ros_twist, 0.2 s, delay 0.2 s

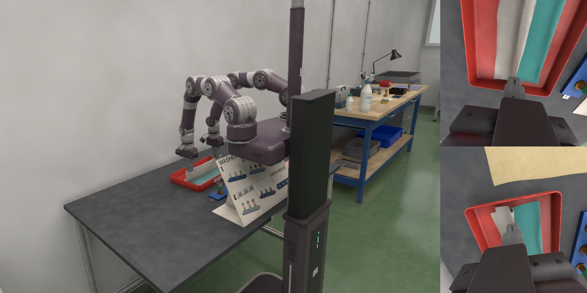R 516 -120 89, 0 -8 -100, -100 -9 0, 2. L 494 107 89, 0 0 -100, -100 -8 0, 2. Base. Camera -686 1062 761, 66 -67 -34, -72 -69 -4

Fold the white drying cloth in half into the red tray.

right_twist: {linear: {x: -0.003, y: -0.001, z: -0.002}, angular: {x: 0.00, y: 0.00, z: 0.00}}
right_gripper: {position: 0.003}
left_twist: {linear: {x: -0.006, y: 0.000, z: -0.005}, angular: {x: 0.00, y: 0.00, z: 0.00}}
left_gripper: {position: 0.003}
cmd_vel: {linear: {x: 0.000, y: 0.000}, angular: {z: 0.00}}
